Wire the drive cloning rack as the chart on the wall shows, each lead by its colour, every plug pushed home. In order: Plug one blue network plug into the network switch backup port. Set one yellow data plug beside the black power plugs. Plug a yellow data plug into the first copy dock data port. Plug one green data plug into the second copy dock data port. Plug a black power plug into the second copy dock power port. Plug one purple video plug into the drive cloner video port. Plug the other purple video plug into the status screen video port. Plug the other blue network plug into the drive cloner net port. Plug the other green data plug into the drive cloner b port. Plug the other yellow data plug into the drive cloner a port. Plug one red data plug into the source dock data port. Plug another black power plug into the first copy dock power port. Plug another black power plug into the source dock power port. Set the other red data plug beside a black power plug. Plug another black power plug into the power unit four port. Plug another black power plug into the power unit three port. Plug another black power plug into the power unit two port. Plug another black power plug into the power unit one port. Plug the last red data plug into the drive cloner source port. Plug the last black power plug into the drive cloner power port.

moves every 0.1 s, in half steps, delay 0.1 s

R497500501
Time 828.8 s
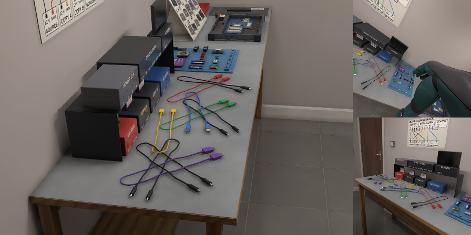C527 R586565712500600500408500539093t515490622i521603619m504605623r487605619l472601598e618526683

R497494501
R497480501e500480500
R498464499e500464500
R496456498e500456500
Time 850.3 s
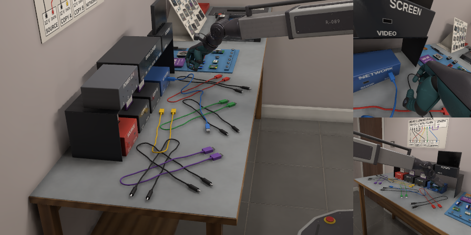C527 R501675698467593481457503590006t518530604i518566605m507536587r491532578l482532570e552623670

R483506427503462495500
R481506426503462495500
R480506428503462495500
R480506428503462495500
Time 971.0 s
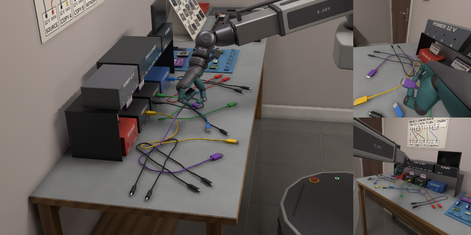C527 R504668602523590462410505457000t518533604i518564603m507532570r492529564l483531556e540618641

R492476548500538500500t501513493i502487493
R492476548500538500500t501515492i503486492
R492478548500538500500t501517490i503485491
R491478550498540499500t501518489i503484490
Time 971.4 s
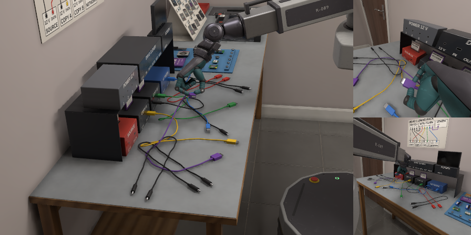C527 R502663612511589457401505484000t518533604i518563603m507532570r492529564l483531556e547614645

R491476550498540499500t502520488i503482489
R491476547500538500500t502521488
R491476547500538500500
R492478548500540500500
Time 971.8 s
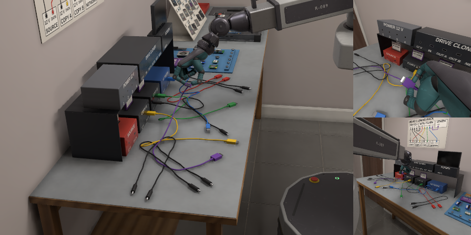C527 R499658621499589454401505512000t518533605i519562603m507532570r492529564l483531556e552610648

R492478548500540500500t502522485i503484491
R491478550500540500500
R490476549500538500500
R491478547500538500500
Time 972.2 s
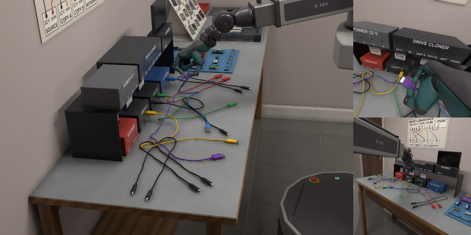C527 R497654630487588455407505536000t518533606i519562603m507532570r492529564l483531556e556606649

R492478548500540500500
R491478550500540500500
R490478549500540500500
R491478547501540498500
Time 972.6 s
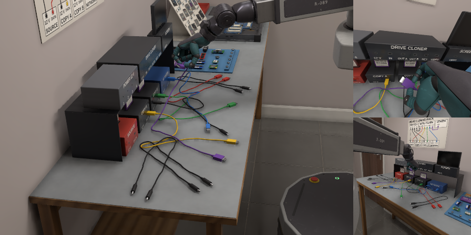C527 R495648641473588460423506564000t519533607i520562603m507532570r492529564l483531556e557602650

R492478548501540498500
R491478550500540500500
R490478549500540500500
R491478547500540500500t502522483
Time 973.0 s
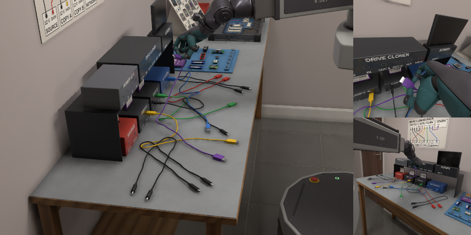C527 R493644650464588467441506581000t519533607i520562603m507532570r492529564l483531556e554598650

R491478547500540500500
R491478547500540500500
R490478549500538500500
R490478549500538500500
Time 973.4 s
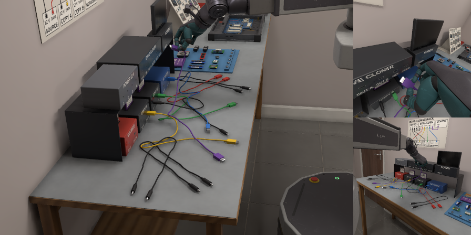C527 R491639661455587480470507595000t519533606i520562603m507532570r492529564l483531556e549594650

R491478547500540500500
R489478546500540500500
R489476546500540500500
R486490538500536500500
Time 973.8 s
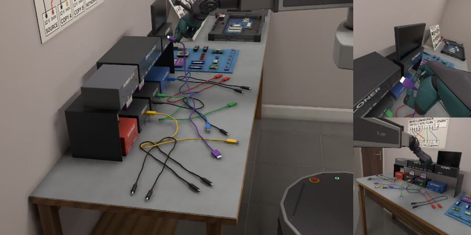C527 R488634672450586493498507600000t519534607i520562604m507532570r492529564l483531556e542590651

R481516524501530498500
R477540506501522498500t502520484i501486492
R476552489t501516488i500491496m500500499r499500498
R482552483t501511491i499495498l500500499
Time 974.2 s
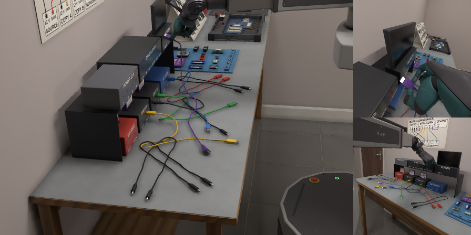C527 R485636677450587504520507598000t519534606i520562604m507532570r492529564l483531556e532592650

R488542484t501512490i499494497l501500500
R492526489t501511491i500494498
R496510495t501511492r500500499l501500501
R499502502
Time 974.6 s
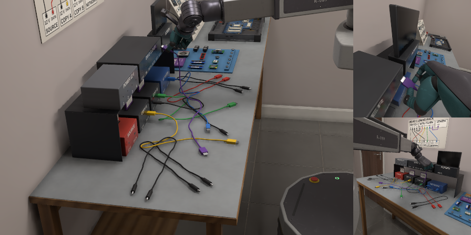C527 R482645673450587505521507598000t519533605i519563604m507532569r492529563l483531555e529600647

hold
hold
hold
hold
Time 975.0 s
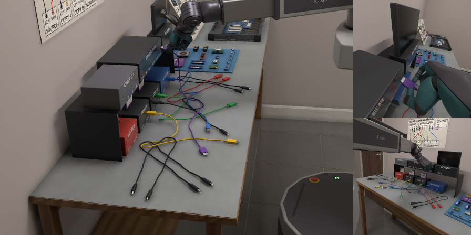C527 R482645673450587505521507598000t519533604i518564605m507532569r492529563l483531556e529600647

hold
R509498500
R519492499
R520472497
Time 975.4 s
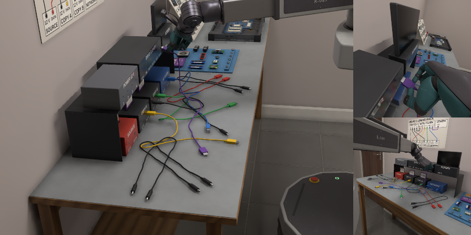C527 R482645673450587504521507598000t519533604i518564605m507532569r492529563l483531556e529600647

R514452499
R510438499t501511494i501492496
R508432498503500499500
R507430499
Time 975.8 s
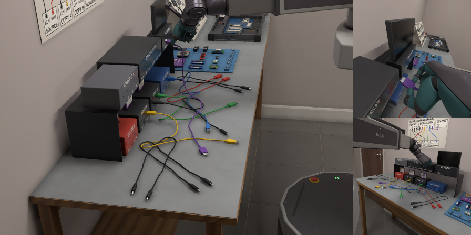C527 R486636672450587504521507598000t518533604i518563605m507532569r492529563l483531556e533592646

R507438499501500498500t501513493i501491496m500500501
R503480499495496497500t501515491i502489494
R497526501488490493500t502514492i502490495l500500501
R495558504484488491500t502512493i502492496m500500499
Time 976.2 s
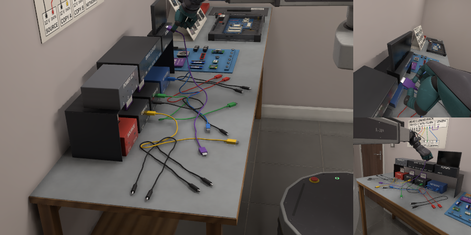C527 R487625671451587504520507598000t518533605i518563604m507532570r492529563l483531556e534583646

R494568506486490492500i501492497
R490562506489492494500t502514492i502490496
R486554506493496496500t502516490i502489494m500500501
R486540506t502518489i503487493l501500501
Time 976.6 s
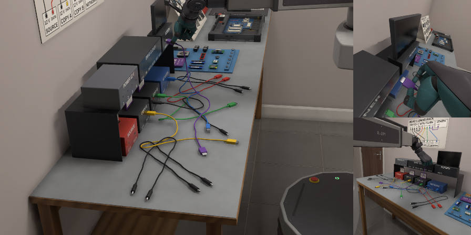C527 R486637671456589493514515598000t518533605i518563604m507532569r492529563l483531556e532591650

R488528505t502520487i502485491
R494512503t502519488i502486492
Rt501514491i498490495m500500499l501500500
Rt502511492i494493496
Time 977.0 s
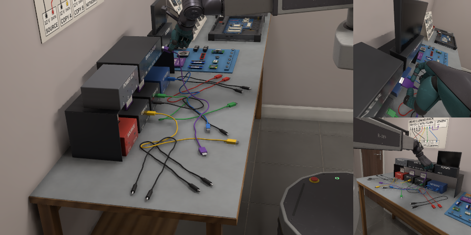C527 R484645672457590491513517598000t518533606i526562604m507532570r492529563l483531556e530595651

hold
Ri498494497
Rl500500501
hold
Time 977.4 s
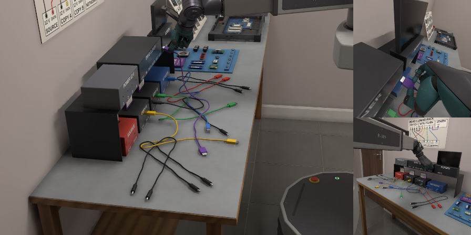C527 R484645672457590491513516598000t519533605i520562604m507532569r492529563l483531556e530595651

hold
hold
R511502501
R523506499500504500500
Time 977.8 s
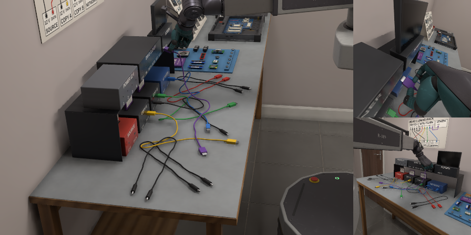C527 R484645672457590491513516598000t519533605i518563604m507532569r492529563l483531556e530595651

R536520497502508501500
R544538494504514502500
R554558493504520500500
R563570493504526500500
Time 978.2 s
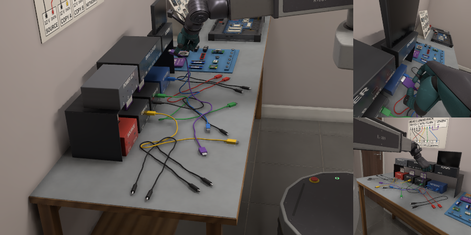C527 R489648671456590493517516597000t519533604i518563604m507532569r492529563l483531556e536599649

R568578491506528501500t501512493i501493497m500500501l501500501
R573580491507528499500t502514492i502491496
R574582490507528499500t502516491i502489495
R573582491505528498500t502518489i503487493
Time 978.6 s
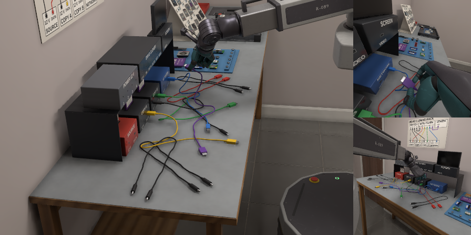C527 R505665669455589507537511592000t519533605i518563604m507532570r492529563l483531556e545614643

R571580491506528497500t502520487i503485492
R564576491506526497500t502521486i503483491
R551566493504522497500i501483490
R538556498502516496500i502483490
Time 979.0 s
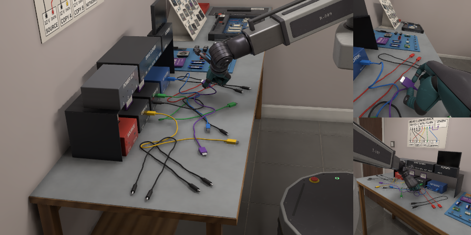C527 R520682667457588520554507584000t519534605i520563604m507532570r492529563l483531556e552629638

R521544500501510498500
R507532499t502518488i501488494m500500499
R502520501t500514490i499492496l501500500
Rt499516490i500489495
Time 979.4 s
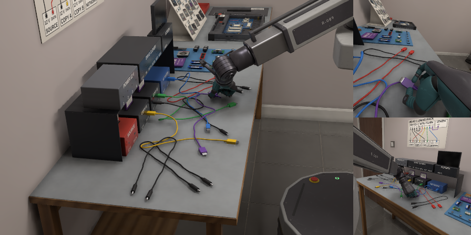C527 R525690667459588525561505579000t521533605i520562604m507532570r492529563l483531556e553637636

Rt498518489i501487493l501500501
Rt498519488i503485492
Rt498521487i503484491
Rt498512494i501490496
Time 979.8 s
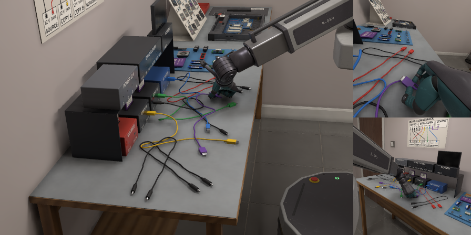C527 R525691667460588525561505579000t523533604i519563603m507532569r492529563l483531556e553638636

Rt500501499i499499499r500500499l500500499
Rt500499500i499501500r500500499l500500499
Ri499501500r499500500l500500499
Rt499499501i499501501r500500501l500500501
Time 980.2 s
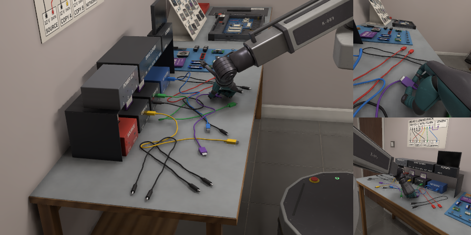C527 R526692667460588525561505579000t524532604i519563603m507532569r492529563l483531555e553638636

Rt499498501i499502501
Rt499495501i499505501
Rt497490501i498510502m500501508r500500503l501499505
Rt495490501i498512503m500501511r499501509l500500509
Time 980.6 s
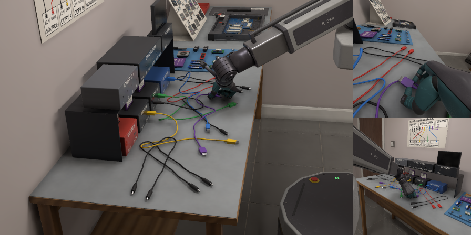C527 R525692667460588525561505579003t524530604i519564603m507532569r492529564l482531556e553638636

Rt494494500i497513504m499502512l500500507
Rt496500499i498509503m499503510r499501505l499502507
Ri498508503m499503507r500501503l500502506
Ri498508503m500501503r500501503l500501506
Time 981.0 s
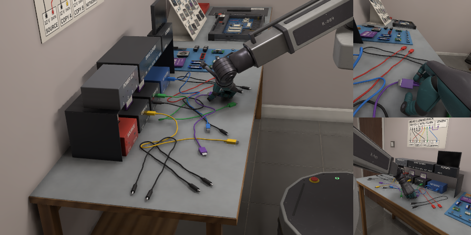C527 R525692667460588525561505579016t518522605i517571603m506534581r492530573l482531564e553638636

Rm500502504r500501503
Ri498508503m500502504r500501503l500501503
hold
Ri498508504m500502504
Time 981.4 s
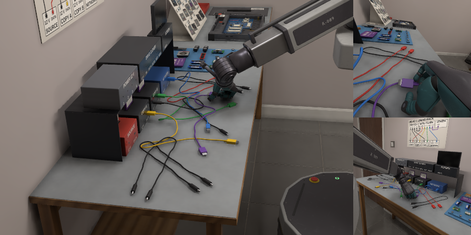C527 R525692667460588525561505579015t517523604i517571604m506535585r492531577l482532569e553638636

Ri498508504
hold
Ri498509503
Ri498509503
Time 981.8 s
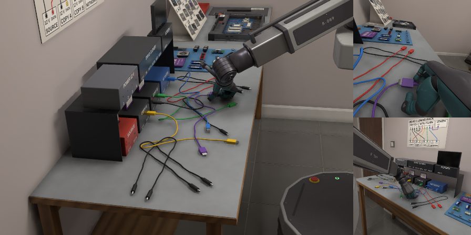C527 R525692667460588525561505579016t517523604i517572605m507536588r492531578l482532570e553638636

R497506505498498499500m499501501
R497506505497494501500
R496506507499490502500
R494506511499486502500
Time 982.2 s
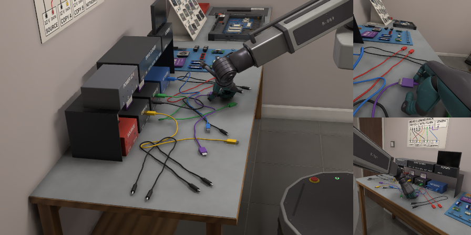C527 R525692667461589525560504580016t517523604i517572605m506536588r492531578l482532570e553638636

R494506511499484502500i498509503
R494508511498482504500m500501501
R494508511498482504500
R492508511501482503500i498508504
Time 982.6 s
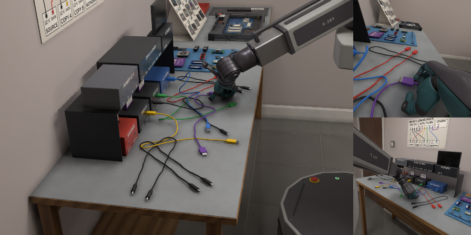C527 R525691667458588521553504585016t517523604i517573605m506536587r492531578l482532570e557638637

R492508511501482503500
R493510510499484502500
R491510509497486501500
hold
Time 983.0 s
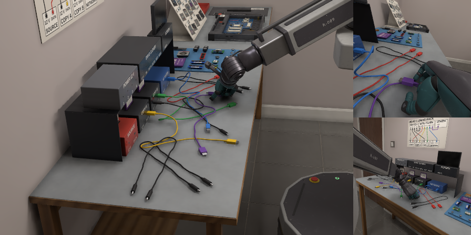C527 R525691668455587517542504591017t517523604i517573605m506537587r492531578l482532570e561638639

hold
Ri498507503
hold
R493510505t500502500i499502502m500500501
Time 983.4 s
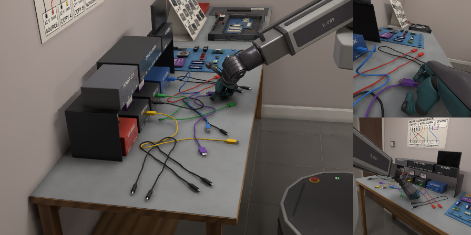C527 R525691669454588515539504592017t517523604i517573605m506537587r492531578l482532570e562638640

Rt500505500i500496500m500499500
Ri500495500
Ri500496500
Rt500502500i500496501
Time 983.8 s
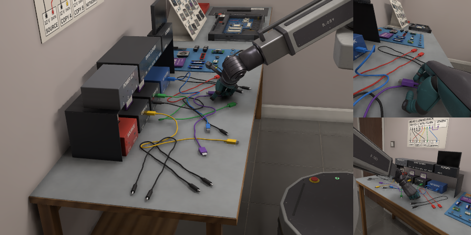C527 R525692669454588515539504592011t517527604i517571604m506536586r492531578l482532570e562638640

hold
Rt500502500i500497501
Rt500502500i500496501
Rt500502500
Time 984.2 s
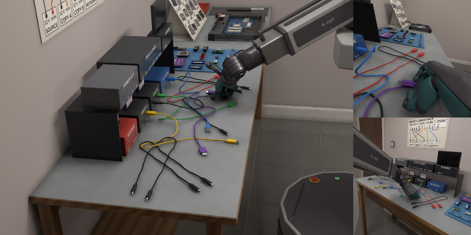C527 R525692669454588515538504592008t517529604i517569604m506536586r492531578l482532570e562638640

Rt500502500
Rt500502500i500496500
Rt500502500
Rt500502500
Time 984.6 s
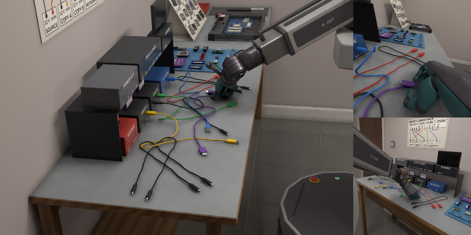C527 R525692669454588515538504592005t517531604i518567604m506536586r492531578l482532570e562638640

Rt500502500i500496501
Rt500502500i500496501
hold
R494506499499500502500t501502500i501496500
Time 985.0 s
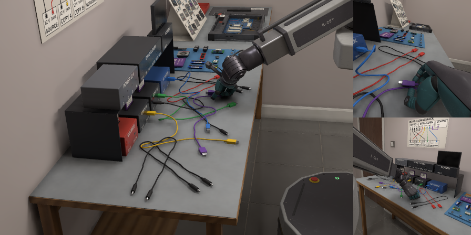C527 R524692669454587515538504592001t517534604i518565604m506536586r492531578l482532570e562638640

Rt501502500
Ri500496500
Rt500502500i500496500
Rt500502500i499501501
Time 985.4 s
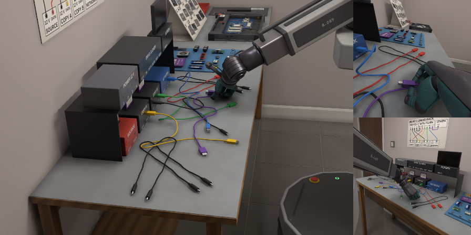C527 R524692669453587515538505592000t518535604i519562604m506536587r492531578l482532570e562638640

Rt500503500
Rt500503500
Rt500503500
R496506503t500503500
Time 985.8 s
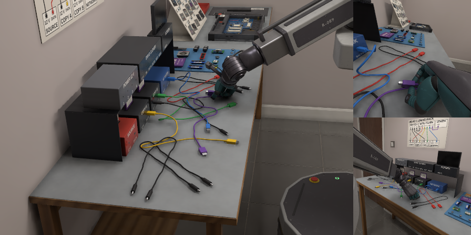C527 R524692669453587515538505592000t518537604i518562604m506536587r492531578l482532570e562638640

R496508503
hold
Rt500502498i500497499m500500499
Rt501510493i502490495m500499496r500499496l501499498
R496506503t502517488i503484490m500498496l502499496
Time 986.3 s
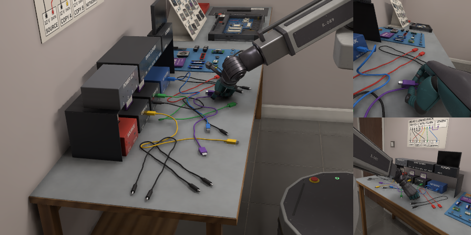C527 R524692669453587515538505592000t518537604i518562604m506536587r492531578l482532570e562638640

R497496505t502519488i503483490m500498496r500499496
R499488511498504499500i503485491m501498496r500499496l502499496
R500488516498508499500t502513492i501489494m501499496r500499496l501499496
R502494522499510497500t502509496i501494498m501499496r500499496
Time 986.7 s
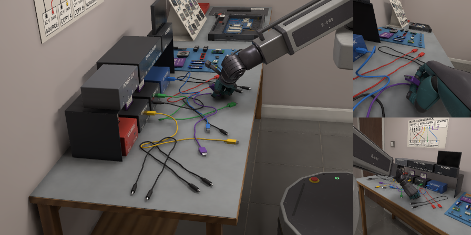C527 R524691670454587515540505592000t517544601i520553600m506534581r492530574l483531565e562637641

R502498526497512496500t501505498i500497500m500499496r500499496l501499496
R502498526497514496500t500496503i499500502m499502508r499502506l499502508
R502498526500514496500t500500502i500497500m499503509
R503500524500512496500i500497500
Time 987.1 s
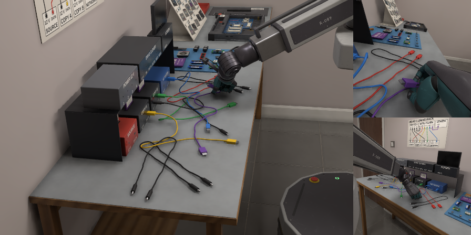C527 R525690674457589517547506588000t517544602i520554602m507533579r492529572l483530563e559636644

R501508519499508497500i500500501
R501514514498506499500t500504500i500501500
R501512507
Rt501504497i501495497r500499499
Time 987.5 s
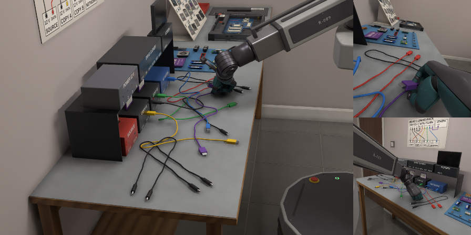C527 R525691678460589520553505585000t517543604i520554603m506536587r491532579l482532570e556637647

Rt502511492i502488492m500498496r500499496l501500497
Rt503518486i504483487l502499496
Rt503520485i504484486l502500497
Rt503516489i503489490r500499498l501500499
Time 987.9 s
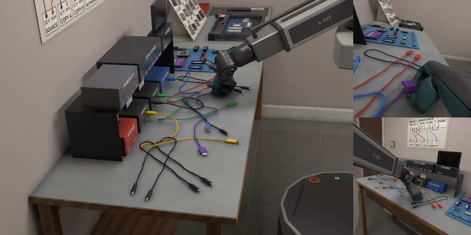C527 R525692678460589520553505585000t517542603i520551601m506535583r491531576l483532567e556637647

Rt501504497i500501498m500500501r500499500l500501502
Rt499487501i497516503m500501503r500500502
Rt499483501i497521504
R500504504t498482502i497518504m500502504l500501502
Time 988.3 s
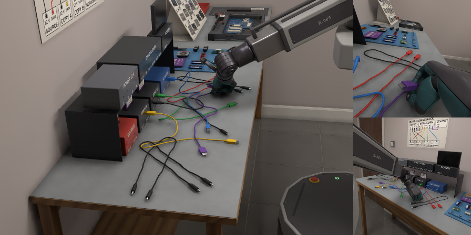C527 R526692678460590520553505584000t518539602i519558602m506535584r491531577l483532568e556637647

Rt499485502l500500502
Rt500494501i498508503m500501501
Rt501499500i499508503
Ri499508503l500500502
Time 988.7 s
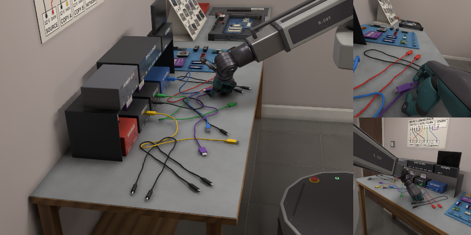C527 R525692678460589520553505585015t516522605i518567603m506537587r491531578l482532569e556637647

Ri498509503
Rt500501500i498509503
Ri498509504
Ri498510504
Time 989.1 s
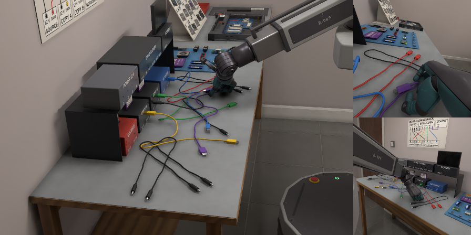C527 R525692678460589520553505585015t517523604i518569604m506537587r491531578l482532570e556637647

hold
Ri498510504
hold
Ri497511504
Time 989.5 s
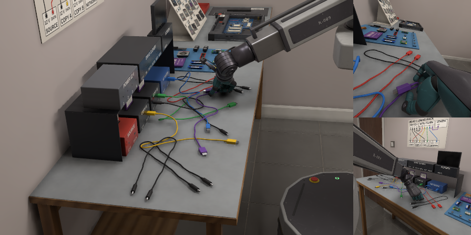C527 R525692678460589520553505585015t517524604i518570604m506537587r491531578l482532570e556637647

hold
Ri497512504
hold
hold
